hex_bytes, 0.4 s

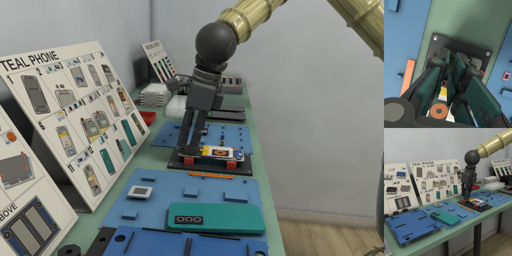R 5 278 695, -21 98 3, 11 -1 99, 9. Camera 338, 1 34 94, 100 -4 0

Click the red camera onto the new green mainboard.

7F77F4819800800800FFF
